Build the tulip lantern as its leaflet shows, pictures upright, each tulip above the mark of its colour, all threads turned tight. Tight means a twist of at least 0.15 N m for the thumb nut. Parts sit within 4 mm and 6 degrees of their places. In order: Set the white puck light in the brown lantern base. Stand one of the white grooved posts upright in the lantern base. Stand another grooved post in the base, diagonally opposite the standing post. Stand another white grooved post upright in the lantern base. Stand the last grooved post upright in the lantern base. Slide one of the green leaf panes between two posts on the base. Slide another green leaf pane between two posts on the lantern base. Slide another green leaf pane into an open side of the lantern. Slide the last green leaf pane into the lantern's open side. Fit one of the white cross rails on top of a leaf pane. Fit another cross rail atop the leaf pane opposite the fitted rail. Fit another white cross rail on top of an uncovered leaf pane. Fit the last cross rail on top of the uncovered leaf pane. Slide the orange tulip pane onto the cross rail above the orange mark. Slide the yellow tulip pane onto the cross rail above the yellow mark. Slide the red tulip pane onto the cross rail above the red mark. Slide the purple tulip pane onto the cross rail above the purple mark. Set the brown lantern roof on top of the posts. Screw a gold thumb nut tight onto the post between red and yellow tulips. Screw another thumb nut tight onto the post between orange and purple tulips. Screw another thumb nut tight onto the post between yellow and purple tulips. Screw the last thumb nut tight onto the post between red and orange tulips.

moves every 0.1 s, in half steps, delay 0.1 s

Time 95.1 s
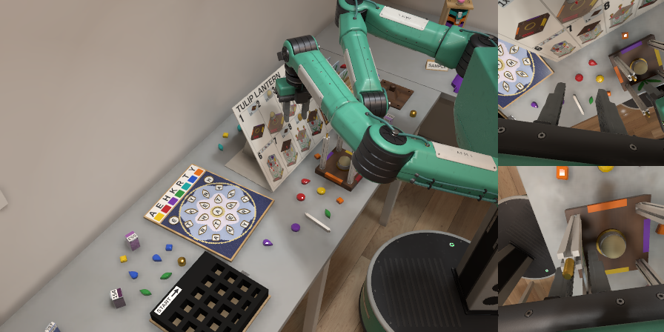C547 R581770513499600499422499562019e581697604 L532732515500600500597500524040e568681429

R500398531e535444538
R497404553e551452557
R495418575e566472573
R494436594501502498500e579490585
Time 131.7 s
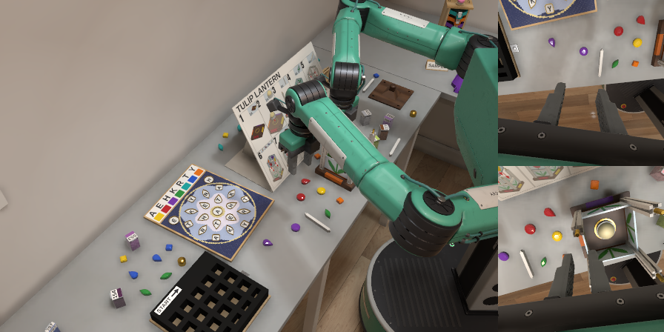C547 R559745517500600500572500570019e581700605 L531730461500600500572500570040e580679381

R451394522502524501500 L503514443500468500500
R439396529502526501500e505446495 L501506463500480500500
R427402541500528500500e513430497 L502502484
R421412550500530500500e516430496
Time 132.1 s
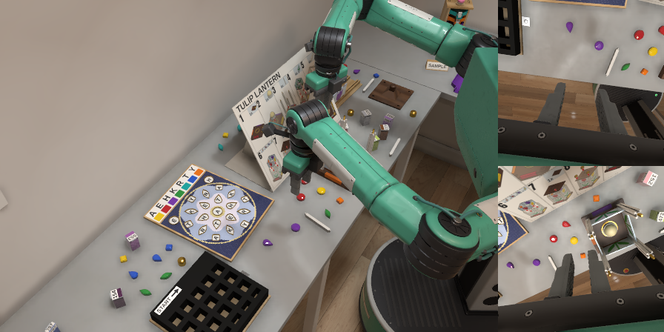C547 R545722523500600500584500554019e583687605 L531732452500600501559499581040e583680374

R416426561502532501500e518436496
R415438573502532501500e513456497 L502496501
R418454586501532502500e510480503
R423472598501534502500
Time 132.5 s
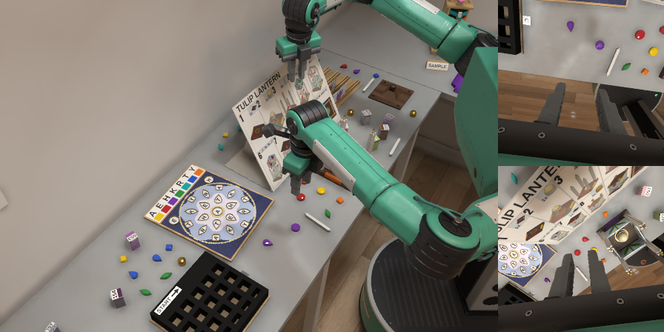C547 R527709539501600500595499532019e587677605 L531732452500600501559500581040e583680374

R434490609501534502500
R449510617499534502519
R464528621499534502500
R479540619502534501500
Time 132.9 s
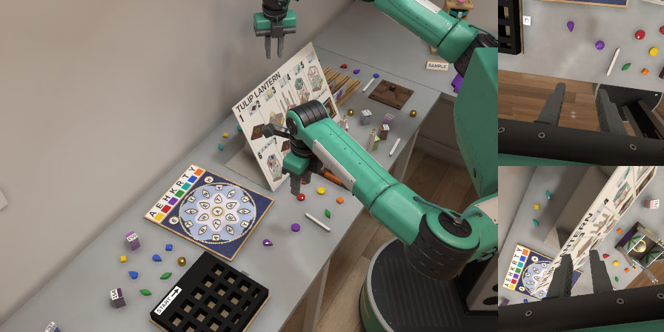C547 R515710564500600499600500507038e591680612 L531732452500600501559500581040e583680374

R495552614502534501500
R507564609502532501500
R516574605502532501500
R522578597499532502500e543534550
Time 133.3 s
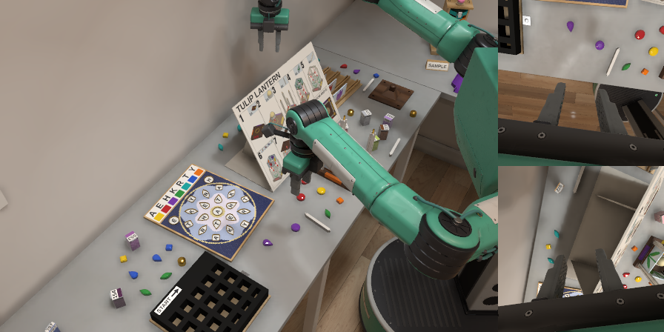C547 R516724589500600500598500482038e599688623 L531732452500600500559500581040e583680374

R529586588500530500500
R533588579500528500500
R532590566500526500500
R529588555500522500500
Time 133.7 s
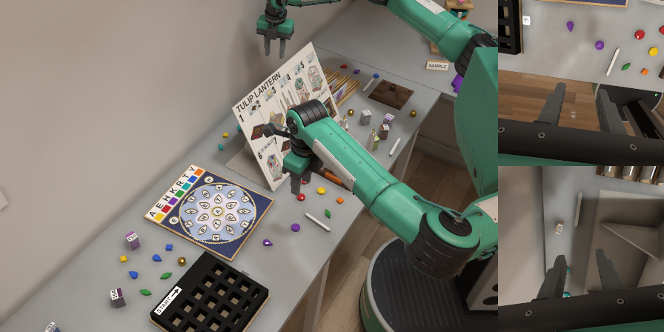C547 R522744607500600499592499460038e610696634 L531732452500600500559500581040e583680374

R524584542502518501500
R522584533502518501500
R519588523500518500500
R516592519500516500500
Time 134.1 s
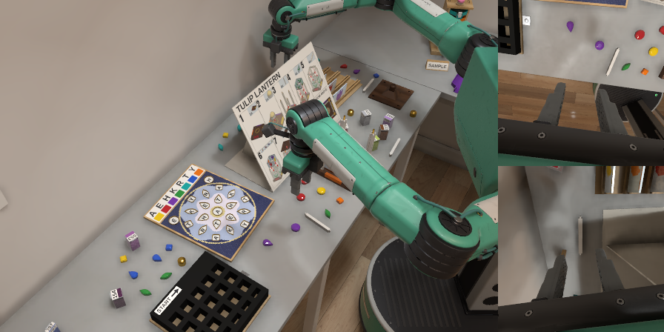C547 R526761614500600500586500449038e615702637 L531732452500600500559500581040e583680374

R512574511500512500500e498516499
R505546503499506502500e494510498
R502518499
hold
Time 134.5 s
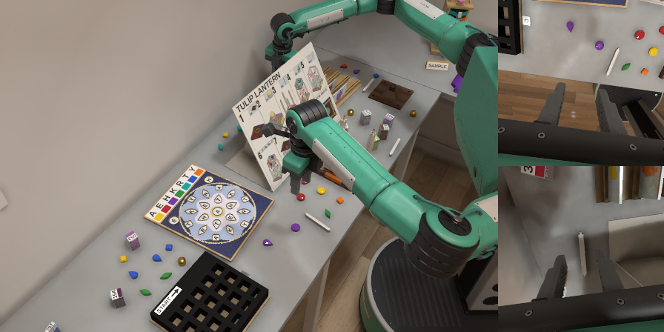C547 R528775616500600500582500443038e617707639 L531732452500600500559500581040e583680374

hold
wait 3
R501496496
hold
hold
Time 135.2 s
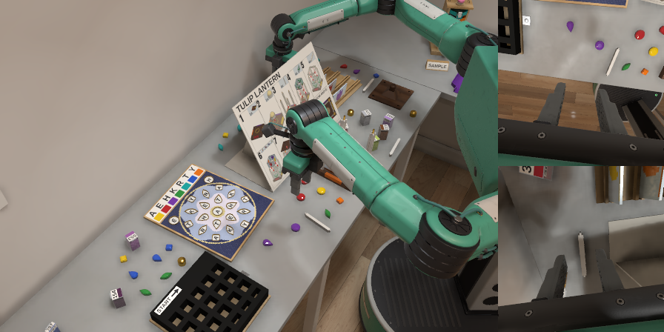C547 R528775616500600500582500443038e617707639 L531732452500600500559500581040e583680374

hold
R501508496500504500478
R500524494500508500500
R498542493501512498500
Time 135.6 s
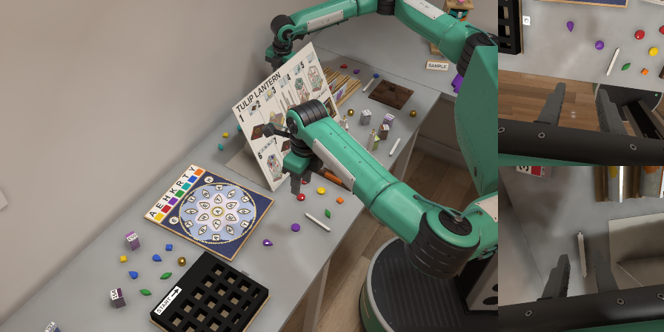C547 R527778616500600499581500441016e616708638 L531732452500600500559500581040e583680374

R498554493502512501500
R500552494502508501500
R501540496
R502526499
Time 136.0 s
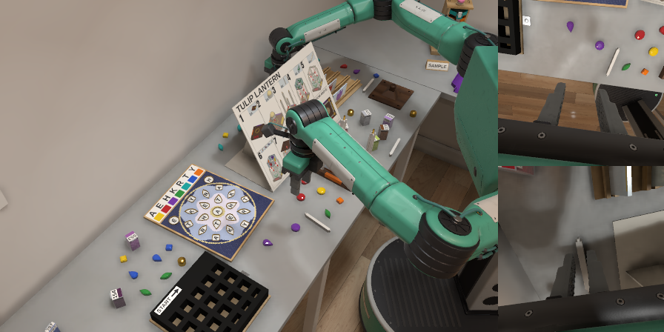C547 R527789615501600500577500436016e613711637 L531732452500600500559500581040e583680374

R502516499
R502508499
R501502498
hold
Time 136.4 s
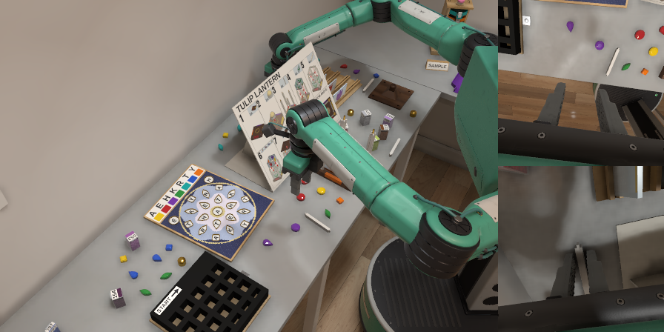C547 R527792615500600500577500436016e613713636 L531732452500600500559500581040e583680374

hold
R502498499500500500484
hold
hold
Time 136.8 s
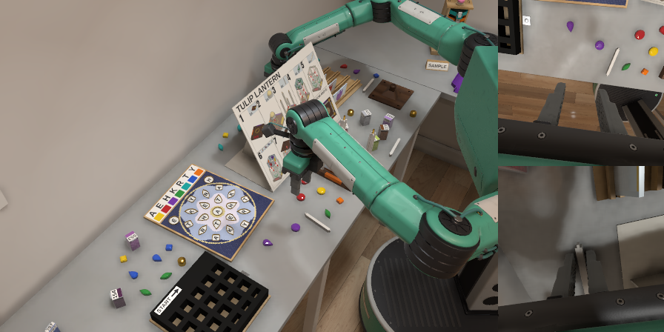C547 R527792615501600500577500436008e613713636 L531732452500600500559500581040e583680374

hold
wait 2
R502480499
R502458499
R501424496
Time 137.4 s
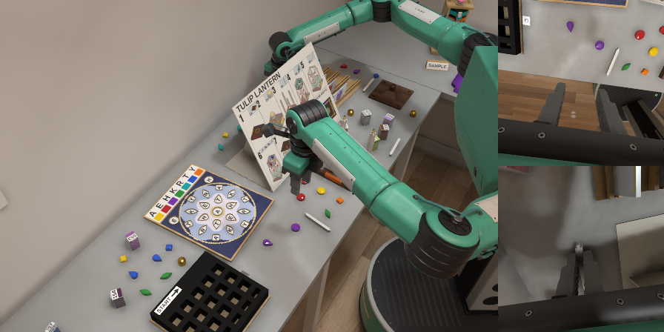C547 R527788615500600500577500436008e614711637 L531732452500600500559500581040e583680374

R498398493e500464500 Le499502504
R491380485e495460497
R488376476e484460490 Le497504505
R483386469e474460481
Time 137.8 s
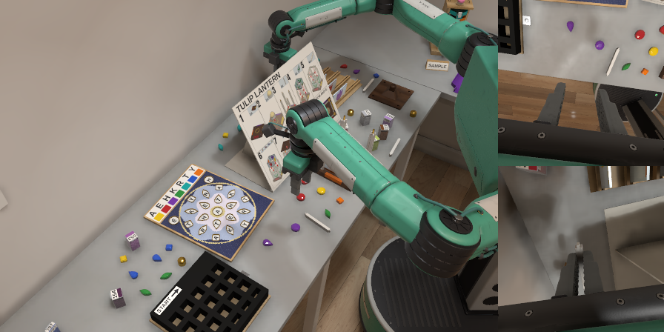C547 R525764612500600500577500436008e614703637 L531732452500600500559500581040e583679374

R479398461
R475402452
R474408441
R472410426
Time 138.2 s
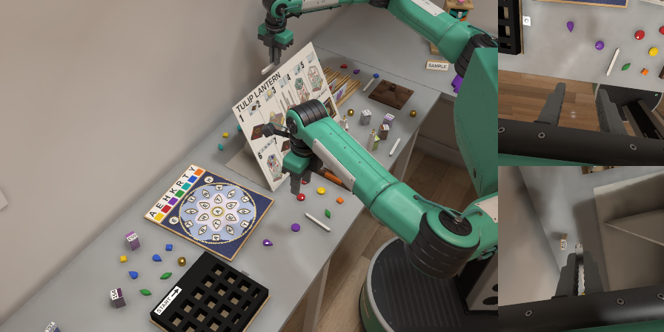C547 R520746604500600500577499436008e609697633 L531732452500600500559500581040e583680374

R471412412
R475420398500494500500
R481432392499484502500
R492446388499470502500
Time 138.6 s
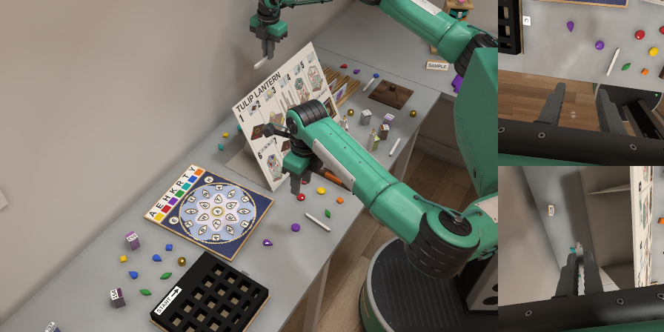C547 R513726581500600500580500441008e596688620 L531732452500600500559500581040e583680374

R502460391500460500500e458472446
R512474398500456500500
R524484401500454500500
R536496402500448500500
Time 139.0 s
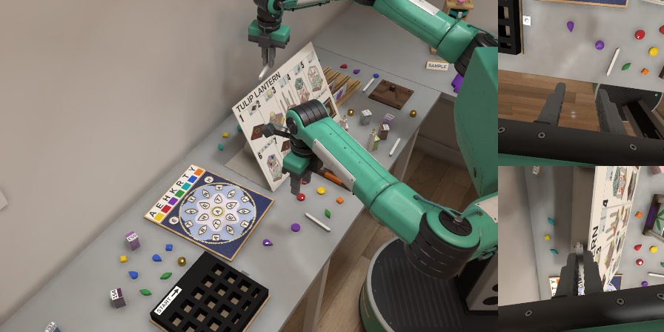C547 R515720559500600500595500469008e589683611 L531732452500600500559500581040e583680374

R549504401498444499500
R565514403498438499500
R578524407498434499500
R591534414499432498500
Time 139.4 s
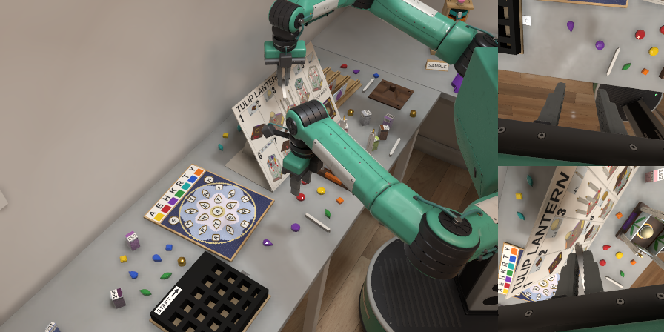C547 R527723537500600500599500516008e586684607 L531732452500600500559500581040e583680374

R596542424499432498500
R600550435500436500500
R601556446498440499500e494520498
R596566459499448498500
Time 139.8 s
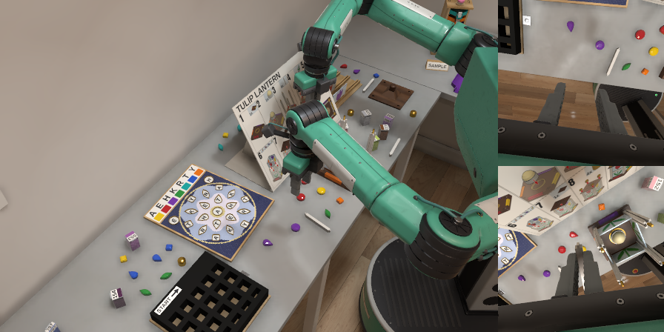C547 R548734522499600500580500561008e584688606 L531732452500600501559500581040e583680374

R580570471499456498500
R552560483498470499500
R527540493500484500500
R513520499
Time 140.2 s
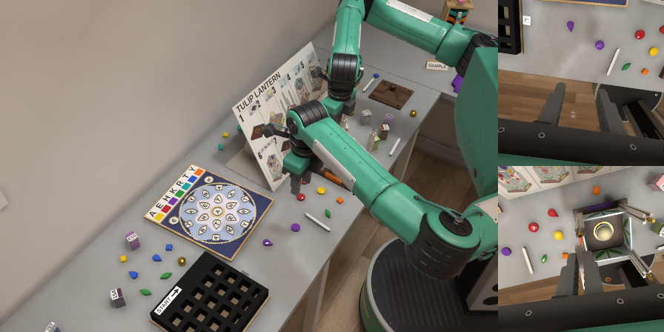C547 R560747517500600500563500578008e583694606 L531732452500600500559500581040e583680374

R504504499500498500500
hold
R502498501
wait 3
R501500502
hold
